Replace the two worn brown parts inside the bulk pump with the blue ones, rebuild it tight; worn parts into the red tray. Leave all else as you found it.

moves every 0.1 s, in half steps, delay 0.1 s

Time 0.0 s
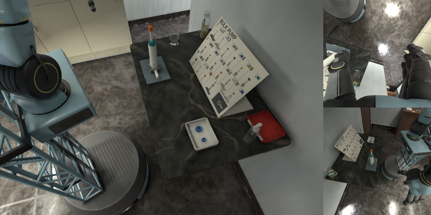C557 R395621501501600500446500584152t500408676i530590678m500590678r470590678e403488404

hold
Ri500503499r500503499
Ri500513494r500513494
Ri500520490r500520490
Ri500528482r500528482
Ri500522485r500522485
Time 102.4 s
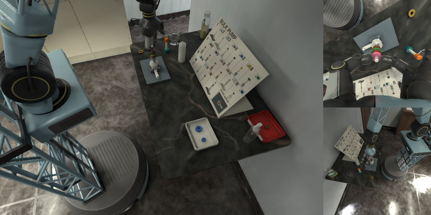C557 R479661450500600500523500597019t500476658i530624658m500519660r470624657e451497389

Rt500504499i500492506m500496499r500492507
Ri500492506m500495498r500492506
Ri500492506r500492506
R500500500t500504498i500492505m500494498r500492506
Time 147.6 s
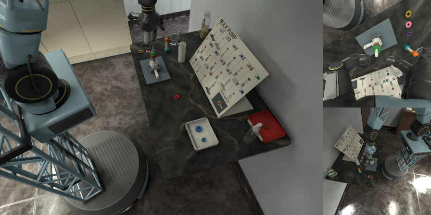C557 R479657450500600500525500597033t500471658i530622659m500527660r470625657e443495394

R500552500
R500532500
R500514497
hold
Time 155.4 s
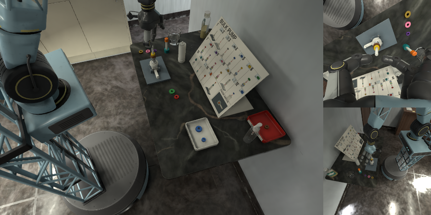C557 R479653450500600500524500597023t500475658i530625657m500522660r470624657e440492391

R501532498
R501556498
R500570500
R500560500
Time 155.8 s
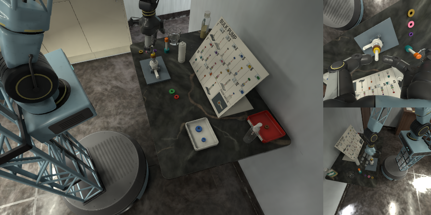C557 R479664450500600500524501597023t500475658i530625657m500522660r470624657e446497397

R500538500
R500516500
hold
hold
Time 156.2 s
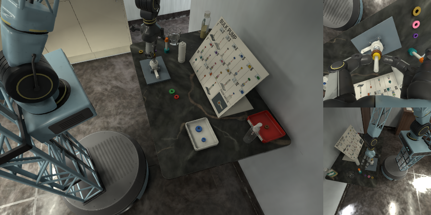C557 R479669450500600500524500597023t500475658i530625657m500522660r470624657e448500400

Rt500502500m500498500
Rt500505500m500495500
hold
Rt500504500m500495500
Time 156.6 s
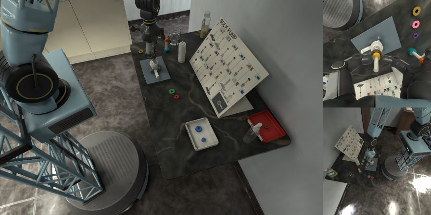C557 R479669450500600500524500597016t500478658i530625657m500518660r470624657e448500400

Rt500504500m500495500
Rm500495500
Rt500499499m500499499
Rt500501498i500497503m500496497r500497503
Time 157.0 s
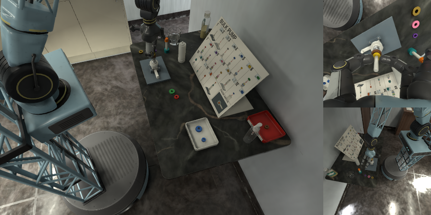C557 R479669450500600500524500597013t500480659i530625657m500516661r470624657e448500400

Rt500503497i500493506m500494496r500493506
Rt500503498i500493506m500495497
Rt500504498i500492506m500494497r500492506
Ri500492506r500492506
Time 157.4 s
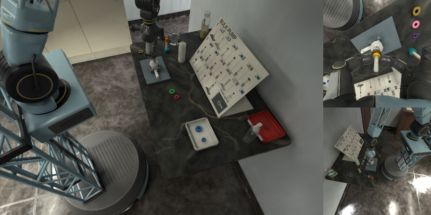C557 R479669450500600500524500597013t500479658i530618663m500515660r470617663e448500400

Ri500492506m500494498r500492506
R500496500i500492505r500492505
R500478500i500492505r500492505
R498456499i500492505r500492505
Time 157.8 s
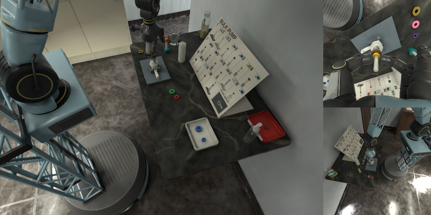C557 R479667450500600500524500597013t500479658i530608669m500515660r470607670e447499399

R498422499i500492505r500492505
R501398498500502500500i500492505m500494497
R506414487500510500500
R514450472501518498500
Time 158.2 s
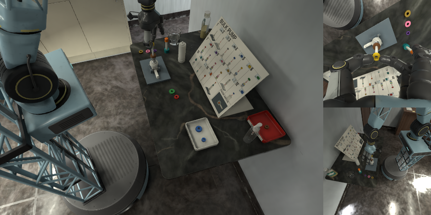C557 R479649449501600500527499596013t500479658i530599675m500515661r470600675e438490388

R529494451503534497500
R539526433503546497500
R542556430503548497500
R538576438504544495500
